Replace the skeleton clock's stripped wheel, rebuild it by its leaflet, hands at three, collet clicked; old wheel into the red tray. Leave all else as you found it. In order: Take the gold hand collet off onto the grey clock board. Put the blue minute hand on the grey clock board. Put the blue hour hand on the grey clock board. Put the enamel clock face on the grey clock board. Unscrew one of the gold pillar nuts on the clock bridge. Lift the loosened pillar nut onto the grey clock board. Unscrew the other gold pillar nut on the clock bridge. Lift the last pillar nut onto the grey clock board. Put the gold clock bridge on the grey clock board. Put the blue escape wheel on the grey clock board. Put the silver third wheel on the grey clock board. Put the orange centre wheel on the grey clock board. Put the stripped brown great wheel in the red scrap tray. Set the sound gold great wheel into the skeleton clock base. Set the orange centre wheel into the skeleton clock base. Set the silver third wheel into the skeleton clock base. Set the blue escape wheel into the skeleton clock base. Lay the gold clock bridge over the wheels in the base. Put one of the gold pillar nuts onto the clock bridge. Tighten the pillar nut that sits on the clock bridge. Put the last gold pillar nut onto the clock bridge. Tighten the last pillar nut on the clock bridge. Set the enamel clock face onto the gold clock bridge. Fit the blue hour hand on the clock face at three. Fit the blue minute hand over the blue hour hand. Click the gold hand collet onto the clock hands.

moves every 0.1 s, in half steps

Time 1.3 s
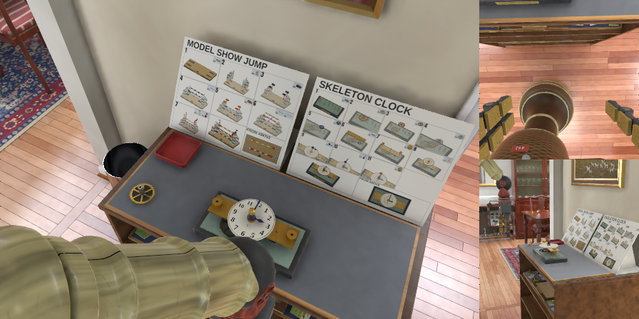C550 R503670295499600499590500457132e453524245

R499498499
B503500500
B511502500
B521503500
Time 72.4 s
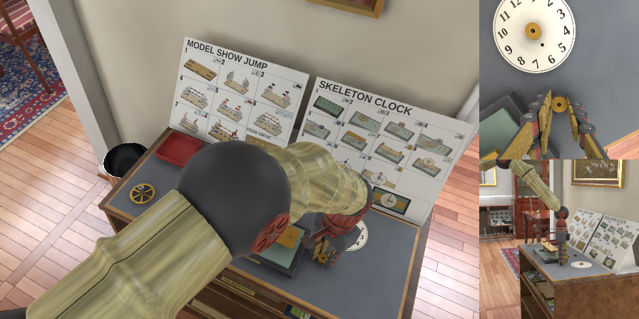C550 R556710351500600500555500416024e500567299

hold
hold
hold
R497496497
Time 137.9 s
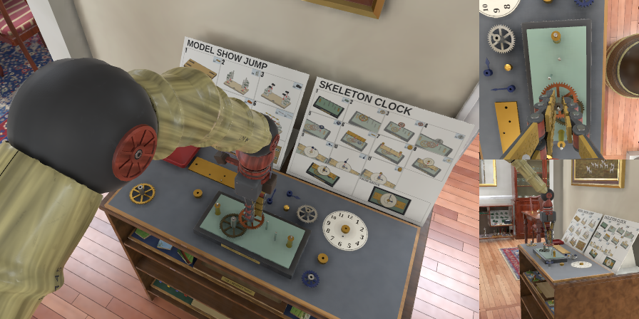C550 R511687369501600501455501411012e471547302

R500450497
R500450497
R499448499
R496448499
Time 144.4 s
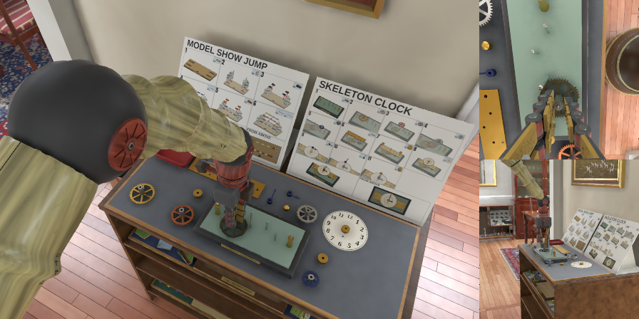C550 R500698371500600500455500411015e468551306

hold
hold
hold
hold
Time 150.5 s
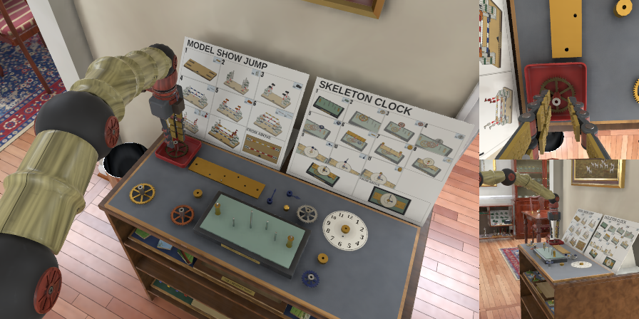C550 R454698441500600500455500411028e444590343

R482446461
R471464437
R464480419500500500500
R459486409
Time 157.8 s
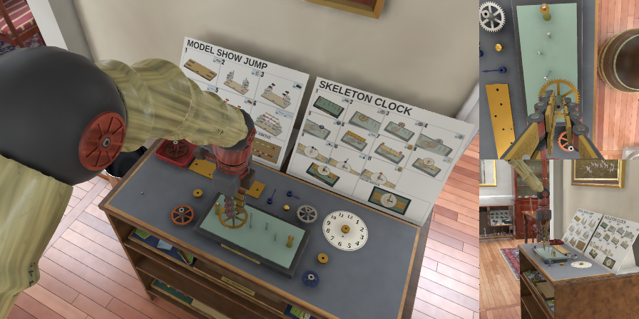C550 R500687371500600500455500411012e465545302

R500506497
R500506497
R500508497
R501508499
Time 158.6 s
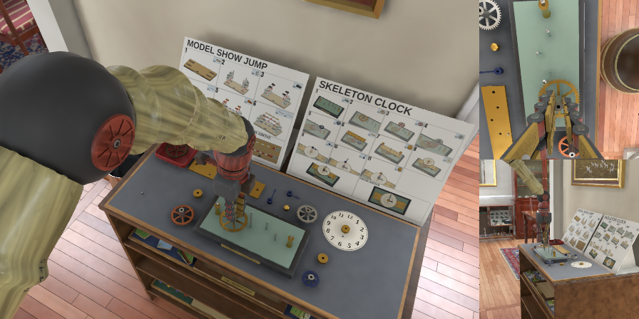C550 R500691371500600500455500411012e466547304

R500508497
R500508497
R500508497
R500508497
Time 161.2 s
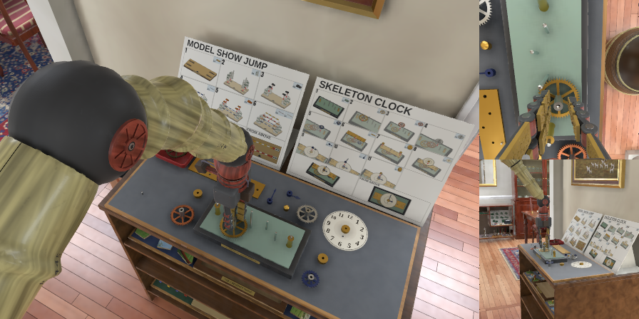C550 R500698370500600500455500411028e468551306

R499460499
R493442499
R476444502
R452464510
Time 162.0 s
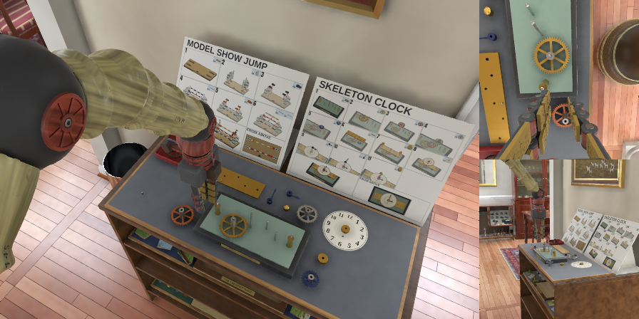C550 R479688377501600500455500411028e455544305

R416520522
R442538514
R469546507
R489536503
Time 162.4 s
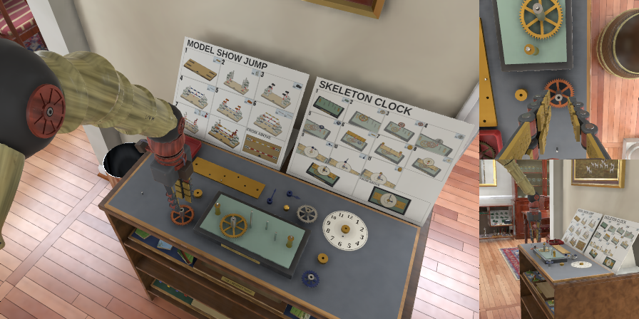C550 R465695381501600499455500411028e449549311

R499520499
hold
hold
hold
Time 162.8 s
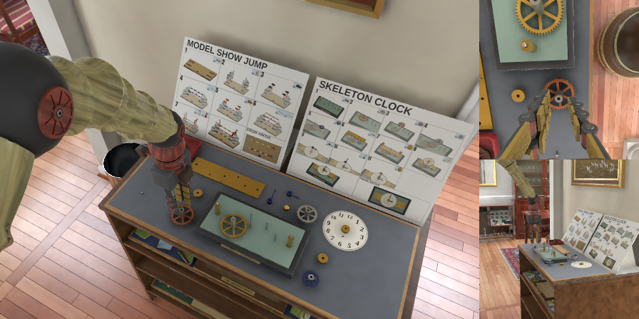C550 R465698382500600500455500411028e450550312

hold
R503506497
R501516496
R501526496
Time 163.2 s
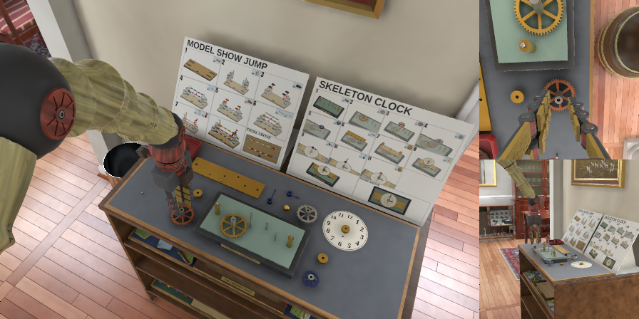C550 R465699381500600500455500411028e450551313

R500530497
R500524497
R500512497
R500502497
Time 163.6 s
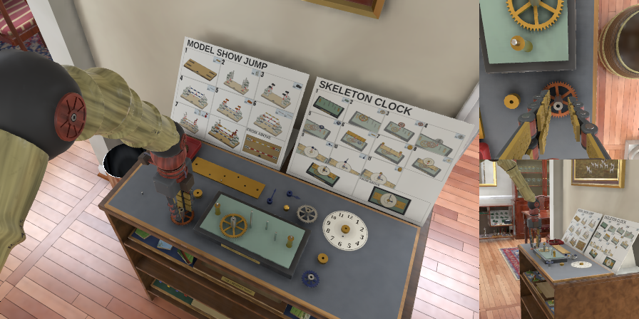C550 R465705381500600500455500411028e450555315

hold
R501496499501502501480
hold
R503498497500500500500
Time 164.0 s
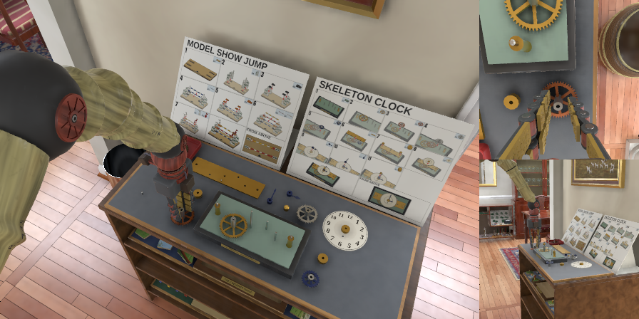C550 R465706381500600500454500411028e451555315

hold
R500496497
hold
hold
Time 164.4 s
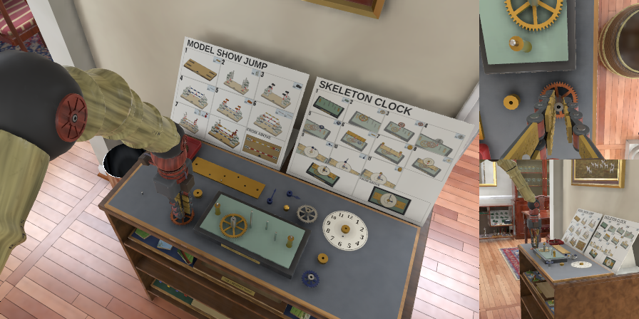C550 R465706381500600500455500411012e451555315

hold
hold
hold
hold
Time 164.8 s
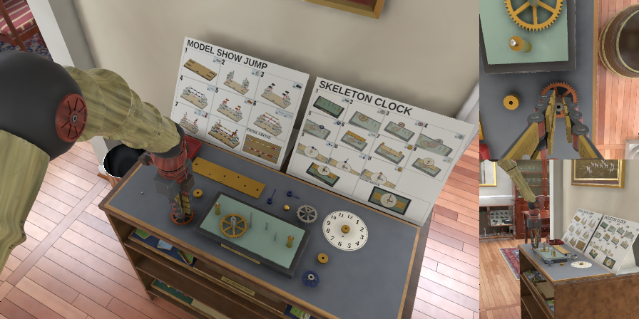C550 R465706381500600500455500411011e451555315

hold
R501486499
R501472499
R507448496
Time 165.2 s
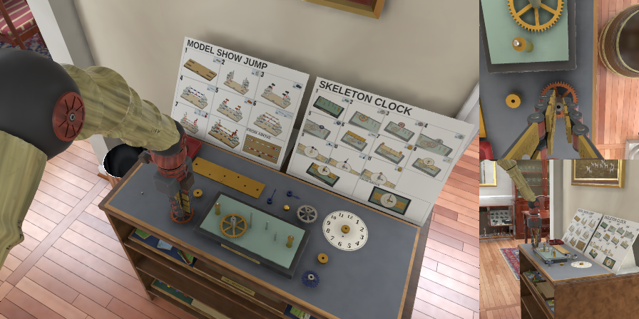C550 R465703382500600500455500411011e450553314

R514430491
R534418488
R555418483
R574428479
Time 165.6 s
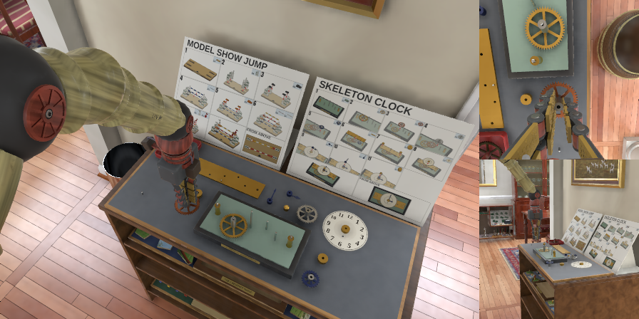C550 R472687379500600501455501411011e452544306

R586442476
R591452473
R593454475
R593456472
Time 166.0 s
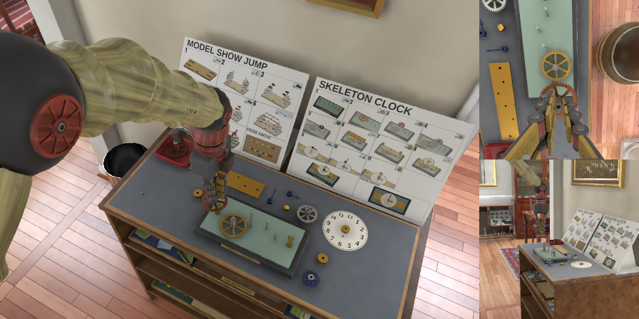C550 R491677374499600500455500411011e460540299

R591456473500500497500
R580464476
R565476481
R542504487
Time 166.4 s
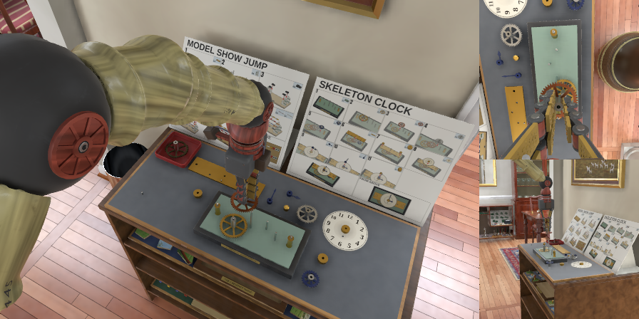C550 R508670370500600500454500411011e466538295

R524524492
R510530495
R503520497
R500508497
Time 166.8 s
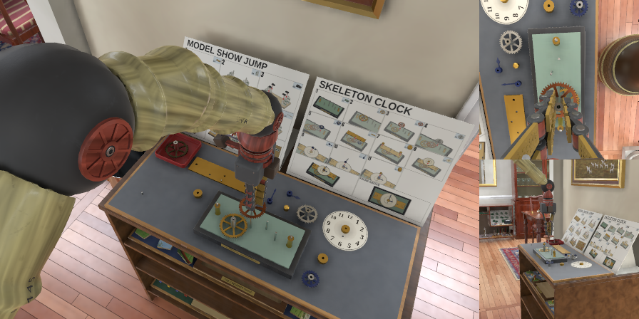C550 R511675369500600500455500411011e469541297

hold
hold
R499498499
R499502499
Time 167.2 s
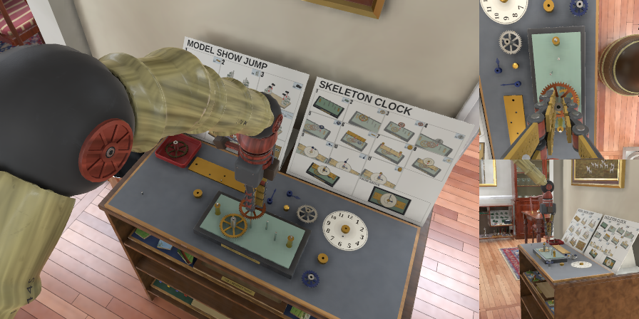C550 R511676369500600500455500411011e469541297

R499506499
R500508497
R500508497
R500506497
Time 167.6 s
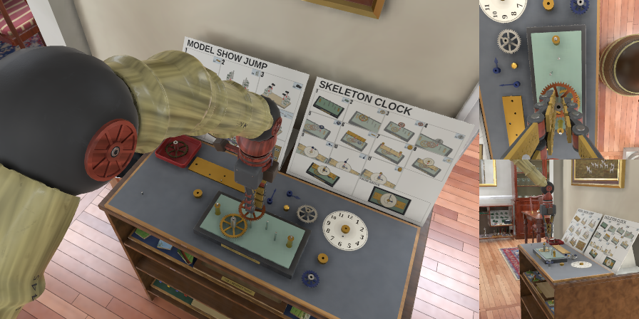C550 R511678369500600500455500411011e469542298

R500506497
R500508497
R500510497
R500508497
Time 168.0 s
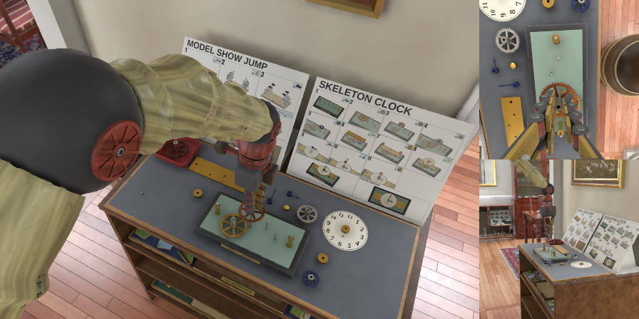C550 R511680369500600500455500411011e470543299

R501508496
R501506496
R500508497
R500508497
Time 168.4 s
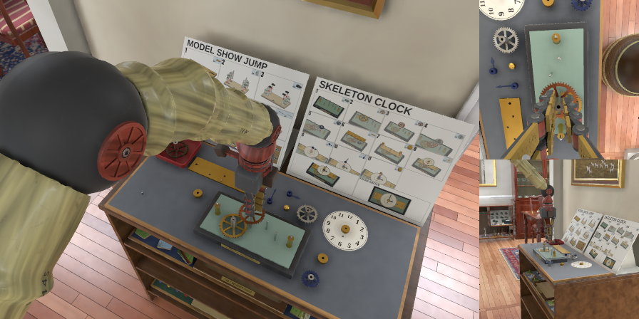C550 R511683369500600500455500411011e470545300

R500508497
R500508497
R500508497
R500508497
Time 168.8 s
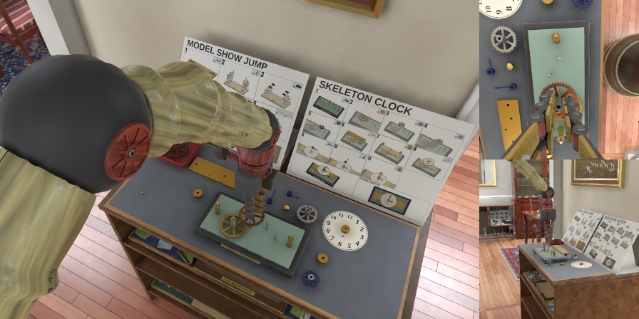C550 R511685369500600500455500411011e471546301

R500508497
R500508497
R500508497
R500508497
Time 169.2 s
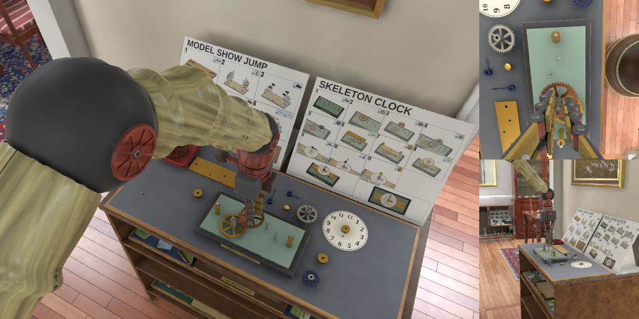C550 R511688369500600500455500411011e471547302

R500508497
R500506497
R500506497
R500508497
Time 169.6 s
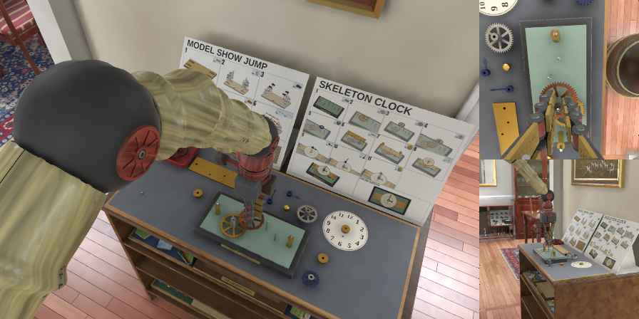C550 R511690369500600500455500411011e472548303

R500510497
R500508497
R500506497
R500506497
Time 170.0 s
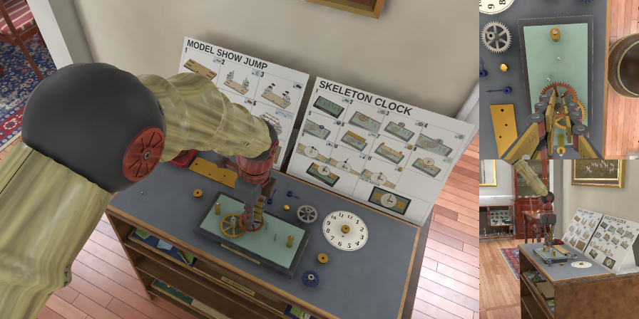C550 R511692369500600500455500411011e472550304

R500508497
R500508497
R500508497
R500508497
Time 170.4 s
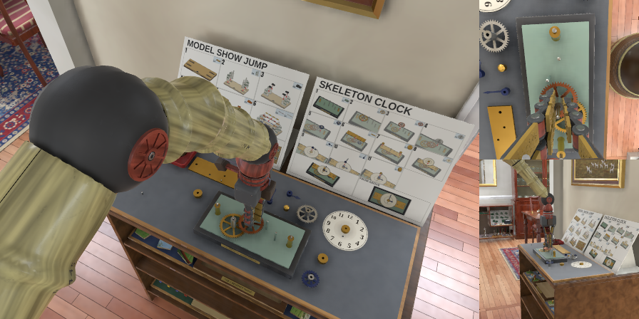C550 R511695369500600500455500411011e473551304

R500508497
R500508497
R500508497
R500508497
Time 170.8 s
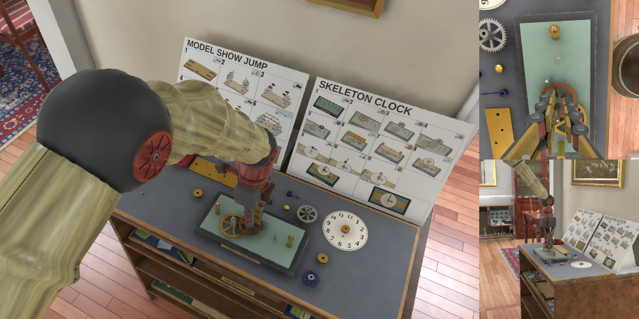C550 R511697369500600500455500411011e473552305

R500506497
R500502497
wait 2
R500498497500500500516
hold
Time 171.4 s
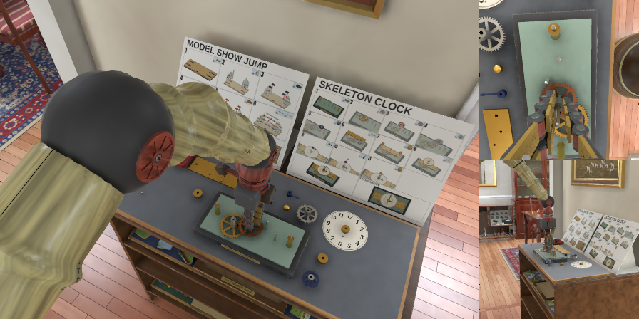C550 R511698369500600500455500411011e474553306

hold
hold
hold
hold
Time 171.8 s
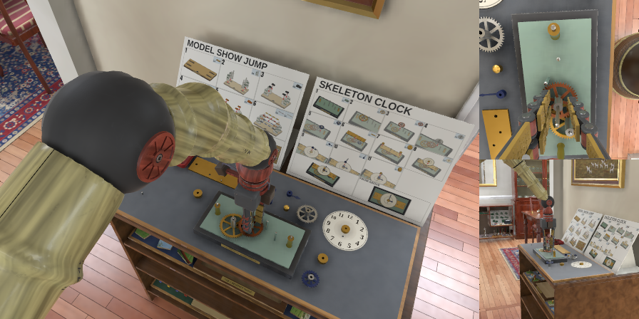C550 R511699369500600500454500411027e474553306

hold
hold
R500490497
R500480497
R500460497
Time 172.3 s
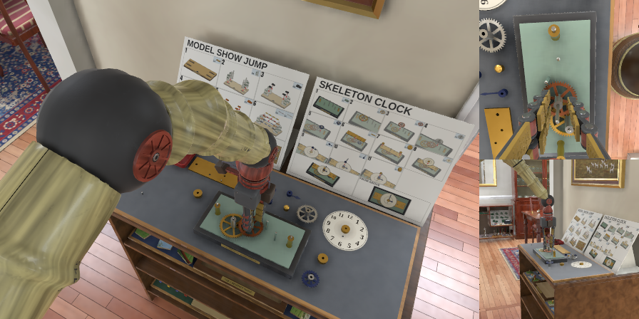C550 R511696369500600500455500411027e473552305

R500438497
R503424500
R508424500
R523444505
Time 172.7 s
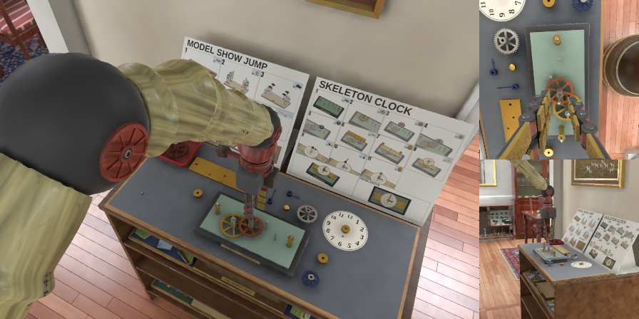C550 R512681369500600501455501411027e470545300

R546470513
R567494522
R587506527
R596510530
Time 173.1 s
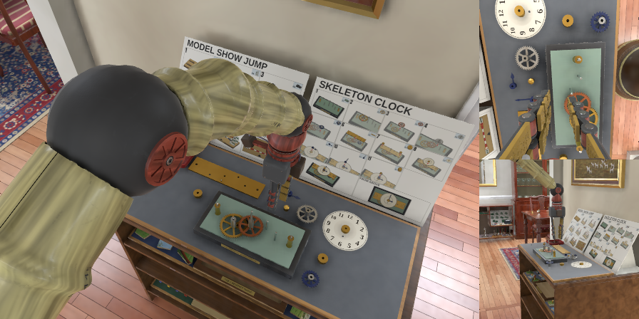C550 R528681375500600500455500411027e477549303

R599510530
R590518527
R580532523
R559548517
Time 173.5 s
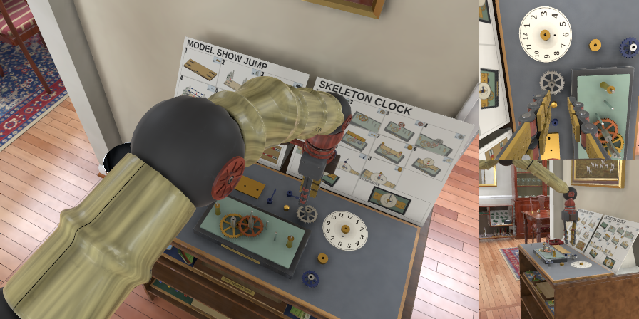C550 R547687381499600500454499411027e489562309

R533558509
R511554505
R501538501
R496518499
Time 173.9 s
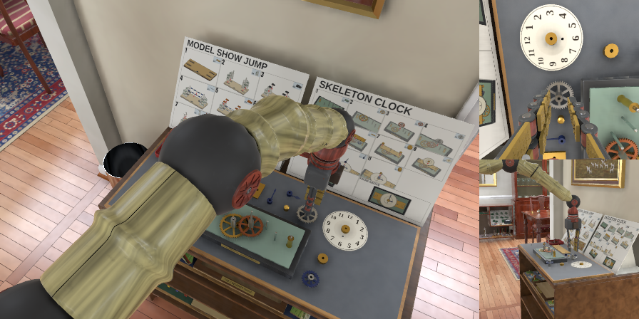C550 R550697382499600500454500411027e494571312

hold
R497498497
hold
hold
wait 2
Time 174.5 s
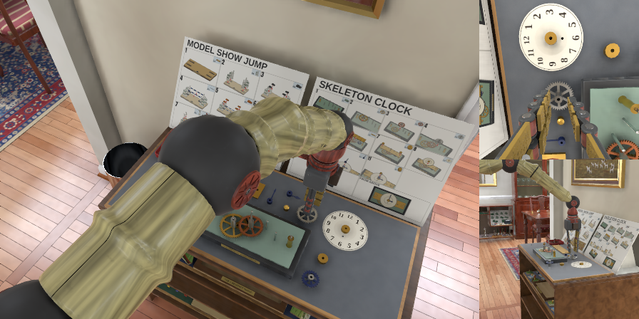C550 R550698382500600500455500411027e494572312

R496496499
hold
R496496499
hold
hold
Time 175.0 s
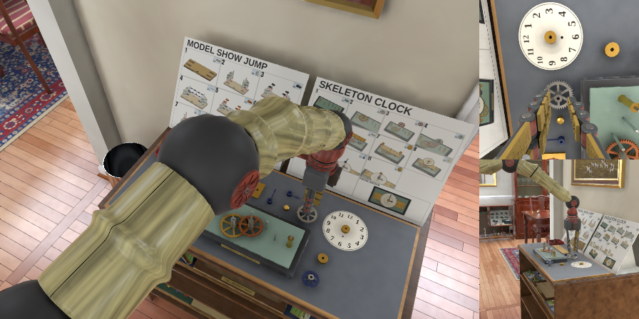C550 R550698382500600500455500411027e493572312

R499504499
R499514499
R499526499
R499530499
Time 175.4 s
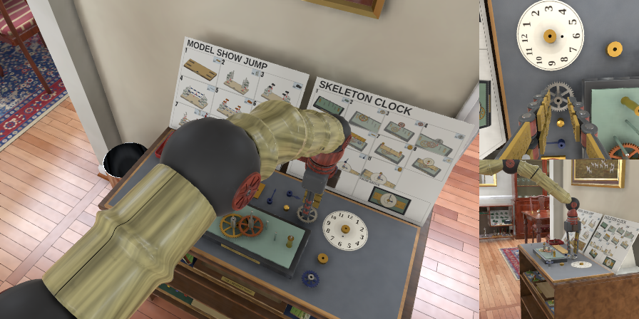C550 R550700382500600500455500411027e494574313

R497524497
R499510499
R499502499
hold
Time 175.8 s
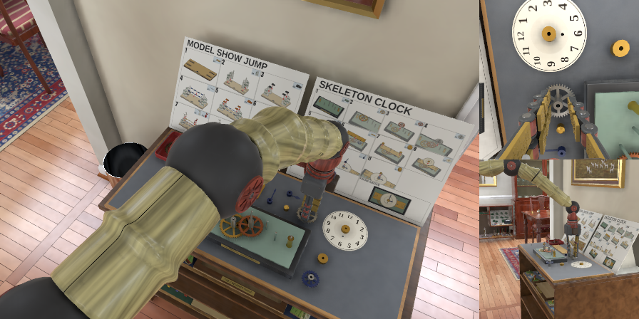C550 R550705382500600500455500411027e495576314

R499496499500500500480
hold
hold
hold
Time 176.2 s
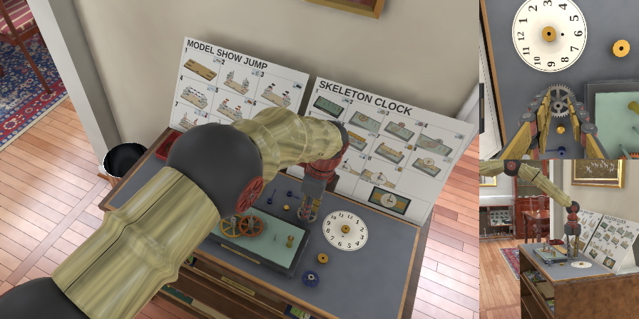C550 R550706382500600500455500411025e495576314

R497496497
hold
hold
hold
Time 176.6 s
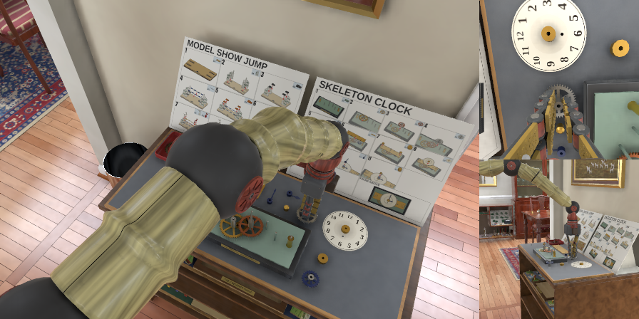C550 R550706382500600500455500411012e495576314

hold
hold
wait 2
R499484499
R497470497
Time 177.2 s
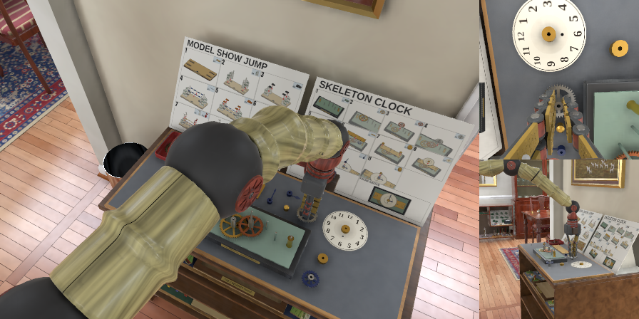C550 R550705382500600500455500411012e495576314

R491444495
R480426489
R460416481
R438422469
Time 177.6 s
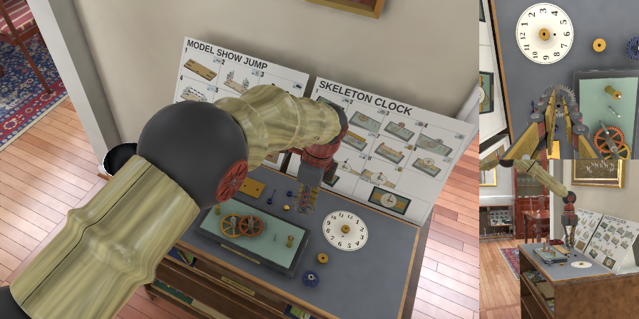C550 R544689379500600501455501411011e490564309

R421436461
R412452456
R417468460
R428482465
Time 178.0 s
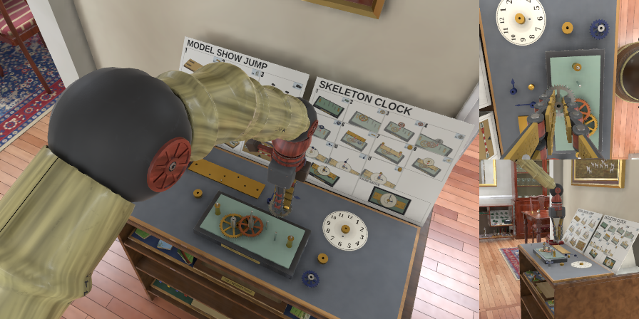C550 R528680372501600501455501411011e478549301

R451506476
R473526485
R488532492
R496524496
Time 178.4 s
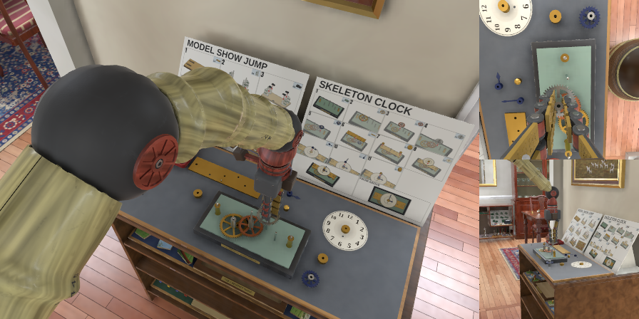C550 R521686368500600500454500411011e476548301

R500510497
hold
hold
hold
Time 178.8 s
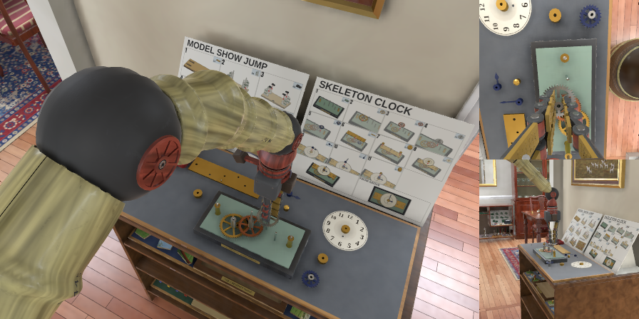C550 R521686368500600500455500411011e476549301

hold
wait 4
R500498497
R499500499
R499504499
